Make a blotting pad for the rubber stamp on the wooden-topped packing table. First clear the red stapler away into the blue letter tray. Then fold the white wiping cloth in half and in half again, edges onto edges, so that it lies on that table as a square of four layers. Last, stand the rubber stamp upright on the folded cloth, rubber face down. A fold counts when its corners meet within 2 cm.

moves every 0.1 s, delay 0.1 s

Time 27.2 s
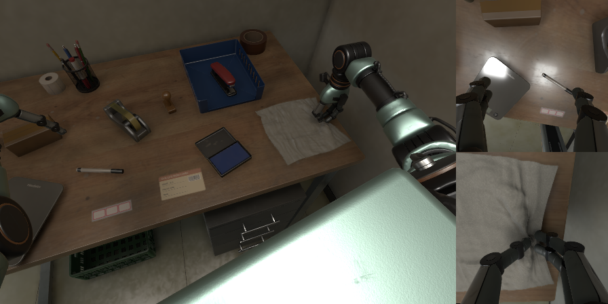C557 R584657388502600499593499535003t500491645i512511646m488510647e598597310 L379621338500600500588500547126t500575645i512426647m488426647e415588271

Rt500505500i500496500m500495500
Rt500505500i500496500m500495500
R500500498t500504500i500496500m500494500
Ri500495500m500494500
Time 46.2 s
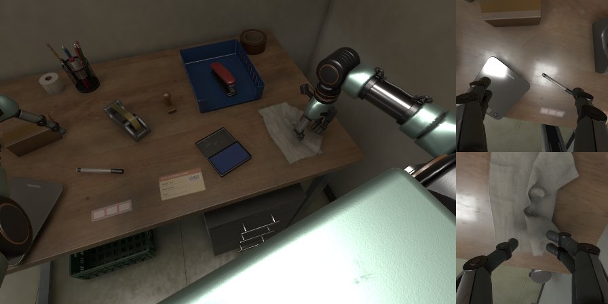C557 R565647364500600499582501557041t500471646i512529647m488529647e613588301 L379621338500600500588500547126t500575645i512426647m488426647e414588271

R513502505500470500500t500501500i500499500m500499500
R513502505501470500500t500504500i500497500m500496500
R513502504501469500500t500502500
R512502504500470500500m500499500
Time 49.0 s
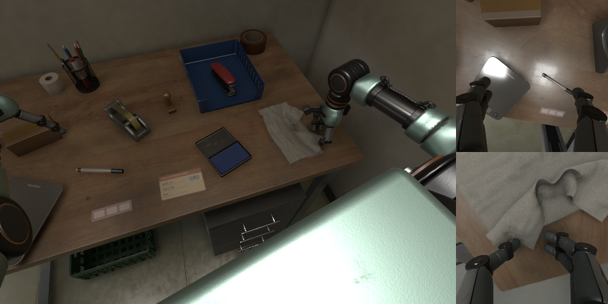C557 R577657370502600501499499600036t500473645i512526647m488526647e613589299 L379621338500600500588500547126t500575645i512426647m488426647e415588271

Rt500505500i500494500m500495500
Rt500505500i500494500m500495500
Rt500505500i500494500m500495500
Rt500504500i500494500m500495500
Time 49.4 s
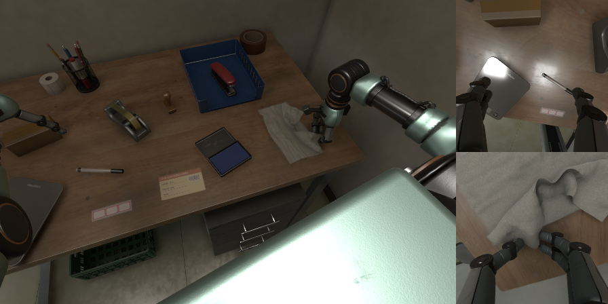C557 R577657370502600501499499600023t500479645i512519647m488520647e613589299 L379621338500600500588500547126t500575645i512426647m488426647e414588271

Rt500504500i500494500m500495500
Rt500504500i500494499m500495500
Rt500504500i500494499m500495500
Rt500504500i500494500m500495500
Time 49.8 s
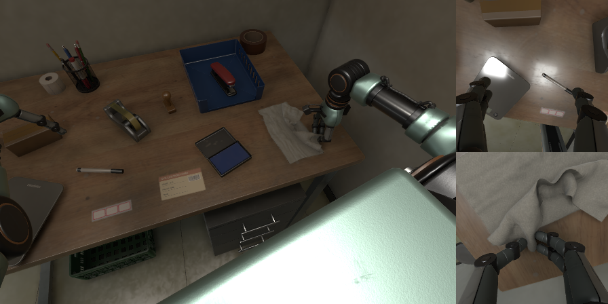C557 R577657370502600501499499600011t500485645i512512647m488514647e613588299 L379621338500600500588500547126t500575645i512426647m488426647e414588271

Rt500504500m500495500
Rt500504500i500495500m500495500
Rt500504501i500495500m500495500
Rt500504501i500495500m500495500
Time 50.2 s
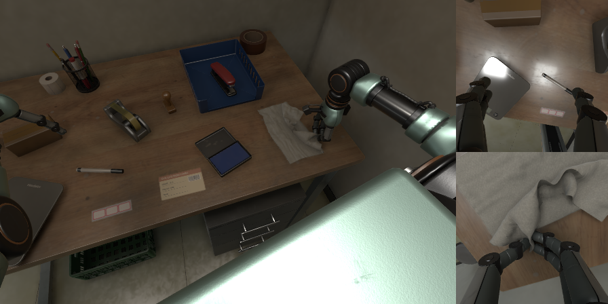C557 R577657370502600501499499600001t500489645i512507647m488508647e613588299 L379621338500600500588500547126t500575645i512426647m488426647e414588271

Rt500504500i500495500m500494500
Rt500501499i500497499m500496499
Rt500506498i500494498m500495498
Rt500509496i500492496m500493496
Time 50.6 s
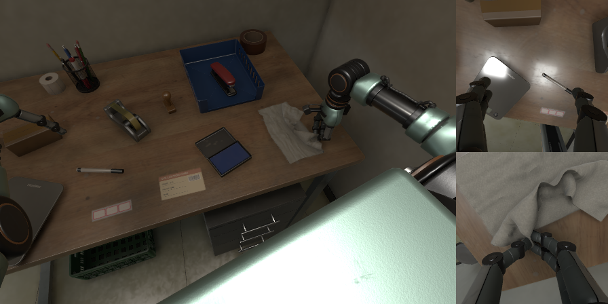C557 R577657370502600502499498600000t500491646i512504648m488505648e614588299 L379621338500600500588500547126t500575645i512426647m488426647e415588271

Rt500512495i500491496m500492496
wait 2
R498493498499499498500
R496486497499497497500
R495482496500496496500
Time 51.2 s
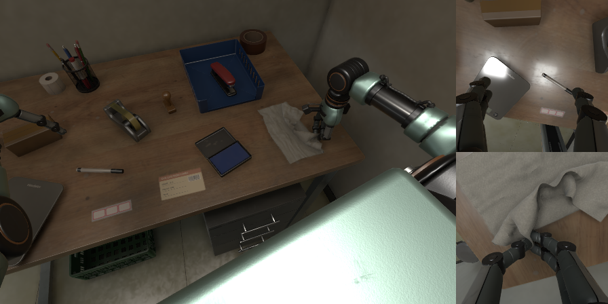C557 R576656370503600501498499600000t500491646i512504647m488504647e613589300 L379621338500600500588500547126t500575645i512426647m488426647e414588271

R494481495501494495500
R493485494502491492500
R491490493503489490500
R490493493503488488500
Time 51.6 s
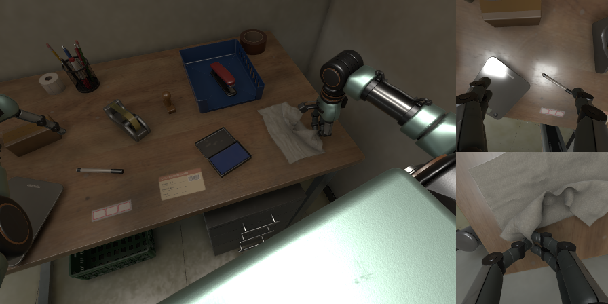C557 R574649368512599503487498599000t500492646i512504647m488504647e612589301 L379621338500600500588500547126t500575645i512426647m488426647e414588271

R490494493504487487500
R490495493504487487500
R490495492503487487500
R490496492503487488500
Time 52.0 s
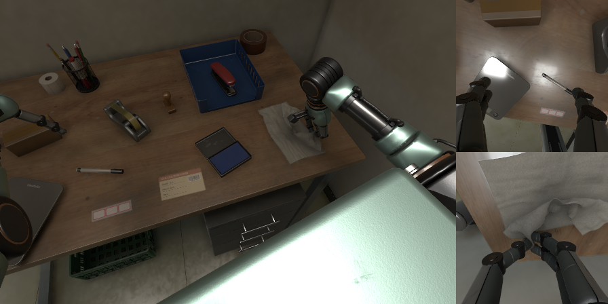C557 R570647366529595513468497595000t500492646i512504647m488504647e605601298 L379621338500600500588500547126t500575645i512426647m488426647e415588271

R490498492504486488500
R491500492506486488500
R491502492508486489500
R491503493509487490500
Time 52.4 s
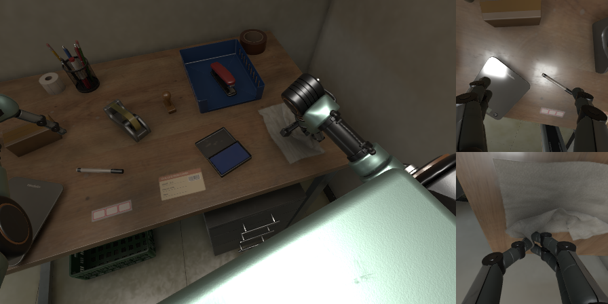C557 R566647364540588526449498586000t500492646i512504647m488504647e594613291 L379621338500600500588500547126t500575645i512426647m488426647e415588271

R491503492509487490500
R492503492509487490500
R492503493509487489500
R492504493509488489500
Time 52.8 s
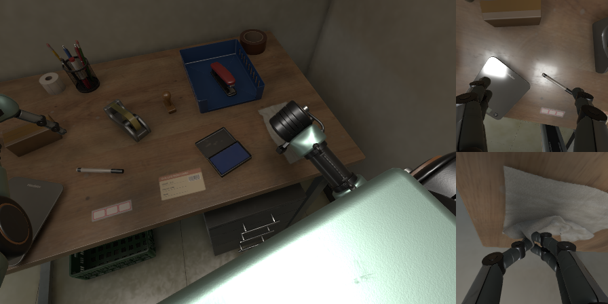C557 R562649361545577545433496574000t500492646i512504647m488504647e586621277 L379621338500600500588500547126t500575645i512426647m488426647e415588271

R493503494508490489500
R495502495506493491500
R496501497504495494500
R498500498502497497500
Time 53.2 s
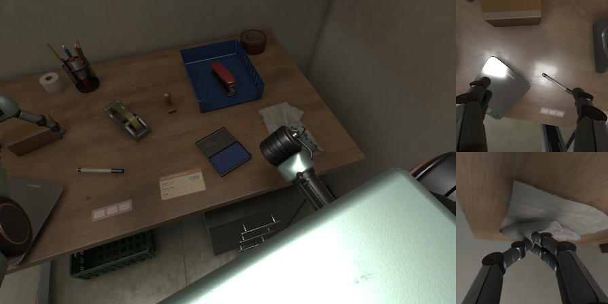C557 R560650360549566558424500565000t500492646i512504647m488504647e576626262 L379621338500600500588500547126t500575645i512426647m488426647e415588271

hold
hold
hold
hold
R500500495500499500500
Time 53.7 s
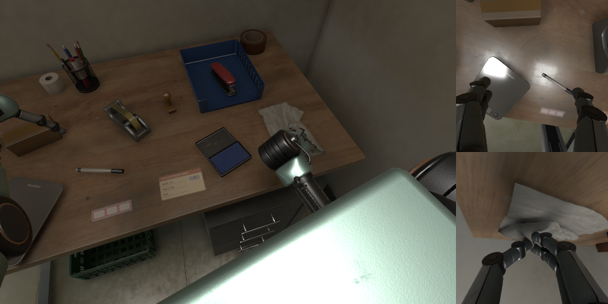C557 R559650360549564559423500563000t500492646i512504647m488504647e574627260 L379621338500600500588500547126t500575645i512426647m488426647e415588271

R499502491500497500500
R498503488500496500500
R498502488500496500500
R498502489500496500500
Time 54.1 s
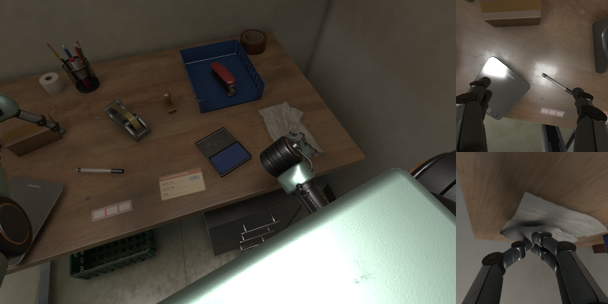C557 R559651356546564561420500560000t500492646i512504648m488504647e575626256 L379621338500600500588500547126t500575645i512426647m488426647e415588271

R498502490500496500500
R499501494
hold
hold
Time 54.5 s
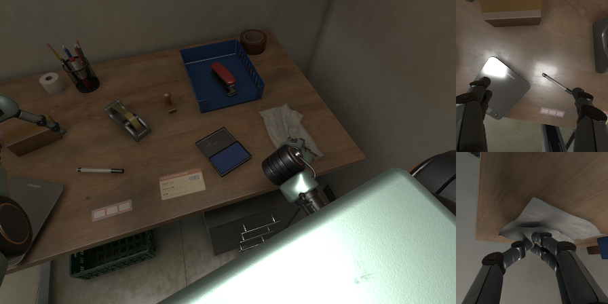C557 R558652353544564563418500557000t500492646i512504648m488504647e575625250 L379621338500600500588500547126t500575645i512426647m488426647e415588271

hold
R500499499
Rt500508496i500494496m500495497
Rt500497499i500505499m500506499
Rt500484500i500516499m500517500
Rt500480500i500517499m500521500
Ri500518500m500518500
Rm500510500
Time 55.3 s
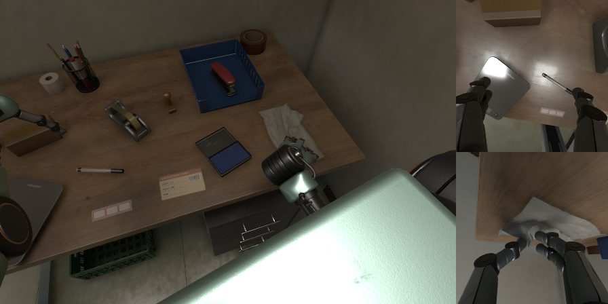C557 R558652353544564563418500557020t500479646i512516646m488517647e575625250 L379621338500600500588500547126t500575645i512426647m488426647e415588271

hold
hold
hold
hold
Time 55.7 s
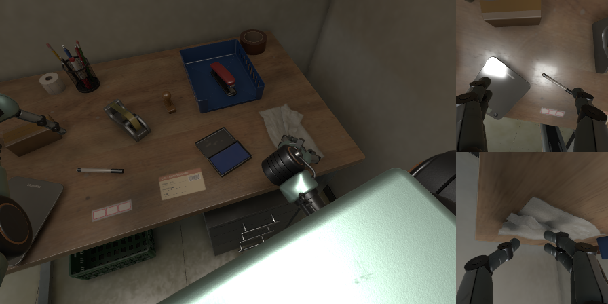C557 R558652353544564563418500557038t500472645i512527646m488527646e575625250 L379621338500600500588500547126t500575645i512426647m488426647e415588271

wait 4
R499497498500500501500
R497493495498500502500
R496488493496500503500
R496486494495501506500
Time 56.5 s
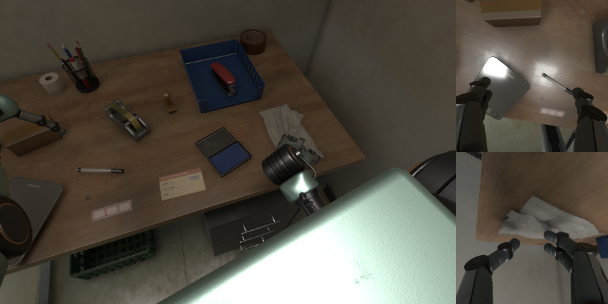C557 R557651353543565562418500557038t500472645i512527646m488527646e575625250 L379621338500600500588500547126t500575645i512426647m488426647e415588271

R499487499495504510500
R503490507495507515500
R506493512494508518500
R508494514493509518500
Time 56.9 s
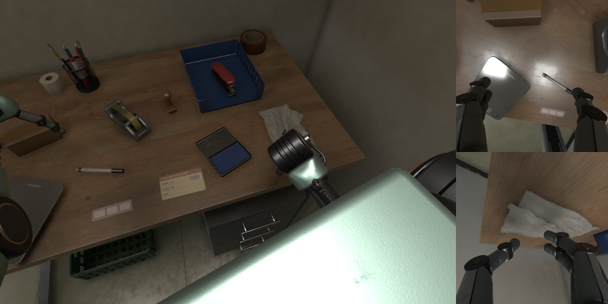C557 R557646353536575556421493561038t500472645i512527646m488527646e585623261 L379621338500600500588500547126t500575645i512426647m488426647e415588271

R508494513493509518500
R506494512493510518500
R506494512492511517500
R505495515491513517500
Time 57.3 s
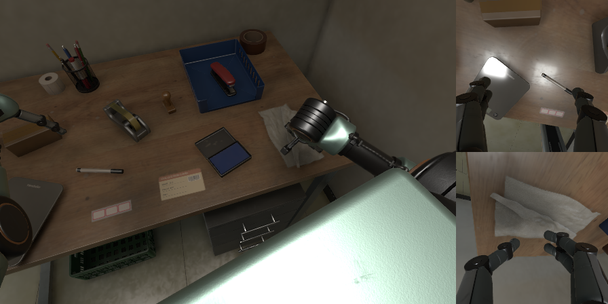C557 R559644358521587544434480572038t500472645i512527646m488527646e610602285 L379621338500600500588500547126t500575645i512426647m488426647e414588271

R505495520490515516500
R505497525490518514500
R504499528489519512500
R502501531489520510500
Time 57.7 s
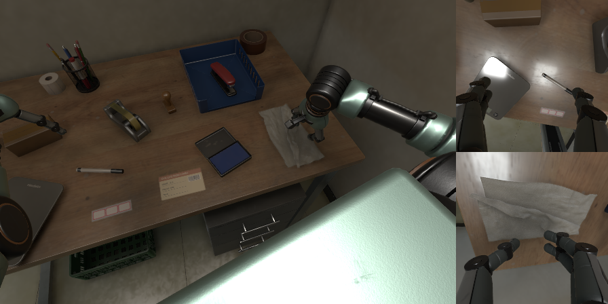C557 R561643367509595528456478587038t500472645i512527646m488527646e616586298 L379621338500600500588500547126t500575645i512426647m488426647e414588271

R501502531489520507500
R501503529489519505500
R501502527489518504500
R501501521492515503500
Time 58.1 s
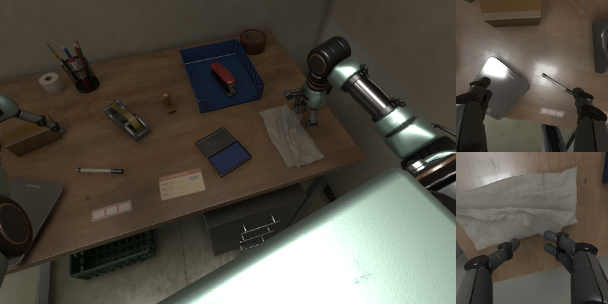C557 R562644380503599510485491598038t500472645i512527646m488527646e600599306 L379621338500600500588500547126t500575645i512426647m488426647e414588271

R500500513495510502500
R501499506498505500500
R500499502499502500500
R500499500500501500500
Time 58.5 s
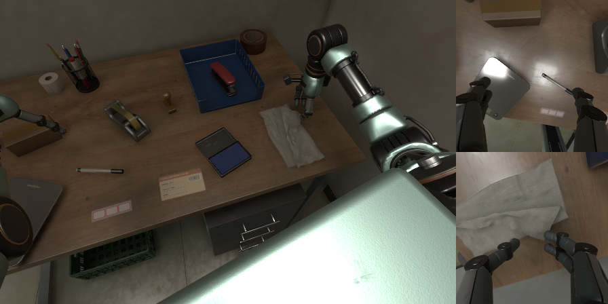C557 R562645386500600500501500600038t500472645i512527646m488527646e590601313 L379621337500600500588500547126t500575645i512426647m488426647e415588270

R500499499
hold
hold
R502502502500498500500t500501500i500499500m500499500
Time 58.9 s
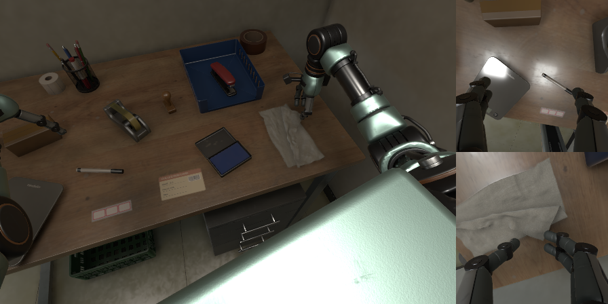C557 R562645387500600499502501600038t500472645i512527646m488527646e589601313 L379621337500600500588500547126t500575645i512426647m488426647e415588270

R504505507500495500500t500502500
R505509511500492500500t500505499i500496499m500496499
R505511513501491500500t500501500i500499500m500499500
R504512510501493499500t500504499i500497499m500497499
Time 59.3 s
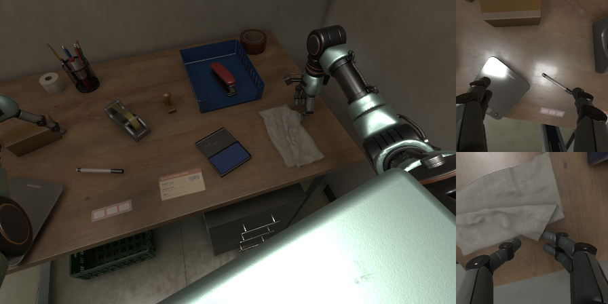C557 R564649391500600499494501600033t500475645i512525646m488525646e586602315 L379621338500600500588500547126t500575645i512426647m488426647e415588270

R503512506501496499500t500499501i500500501m500500501
R501512502501498499500
R501510500
R500510498501500499500
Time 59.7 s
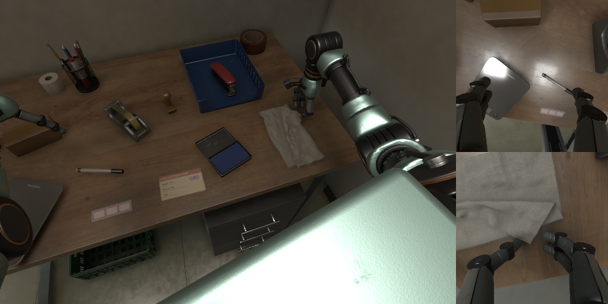C557 R565654394501600500488500599033t500474646i512525647m488525647e583602316 L379621337500600500588500547126t500575645i512426647m488426647e415588270

R499509498502500499500
R499505498
hold
hold
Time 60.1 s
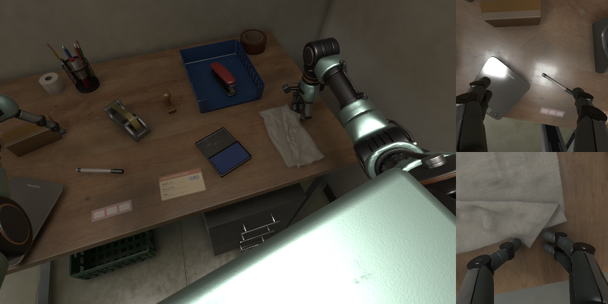C557 R565657394502600502488498599034t500474646i512525647m488525647e583604315 L379621338500600500588500547126t500575645i512426647m488426647e415588271

Rt500504500i500495500m500495500
Rt500505500i500494500m500494500
R500500498t500505500i500494500m500494500
Rt500505500i500494500m500494500
Rt500505500i500494500m500494500
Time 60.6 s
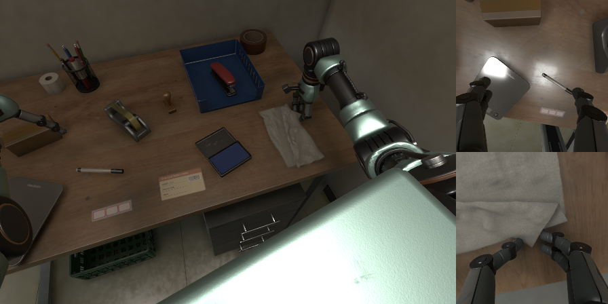C557 R565657393502600502488499599025t500478646i512520647m488520647e583604315 L379621338500600500588500547126t500575645i512426647m488426647e415588271

Rt500505500i500494500m500494500
Rt500506500i500494500m500494500
Rt500506500i500494500m500494500
Rt500506500i500494500m500494500
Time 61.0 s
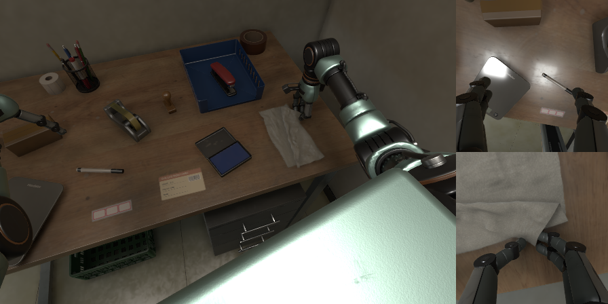C557 R565657393502600502488499599013t500483646i512514647m488513647e583604315 L379621338500600500588500547126t500575645i512426647m488426647e415588271

Rt500506500i500494500m500494500
R500500499500500500500t500506500i500494500m500494500
Rt500506499i500494499m500494499
Rt500506499i500494499m500494499
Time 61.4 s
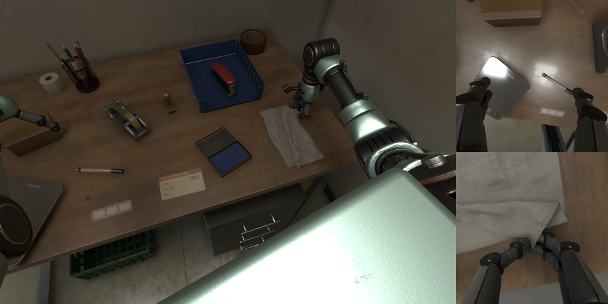C557 R565657393502600502488498599000t500490646i512507647m488506647e583604315 L379621338500600500588500547126t500575645i512426647m488426647e415588271

Rt500505500i500495500
Rt500506500
Rt500504498i500496498m500496498
Rt500508496i500492497m500492497
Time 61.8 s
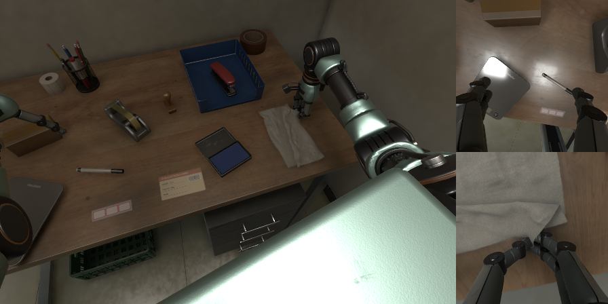C557 R565657394502600502488499599000t500493647i512505648m488503648e583604315 L379621338500600500588500547126t500575645i512426647m488426647e415588271

Rt500512494i500490495m500490496
hold
Rt500511495
R500500497
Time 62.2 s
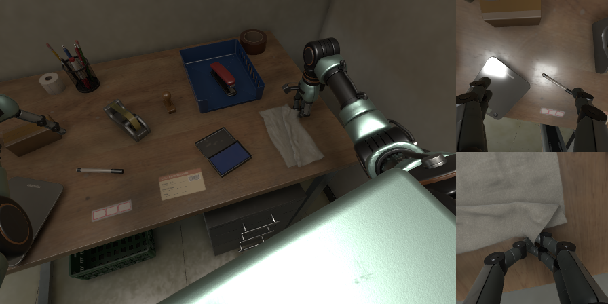C557 R565657393502600502488499599000t500494646i512504647m488499646e583604315 L379621338500600500588500547126t500575645i512426647m488426647e415588271

hold
hold
R500500497
hold
R500500497
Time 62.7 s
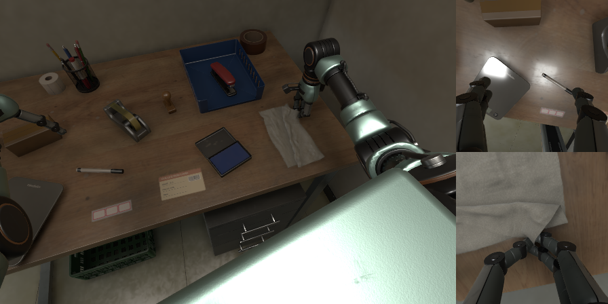C557 R565657393502600502488498599000t500494646i512504647m488499646e583604315 L379621338500600500588500547126t500575645i512426647m488426647e415588270

R500500497
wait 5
R500495498499500500500
R499490498
R497486499499500501500
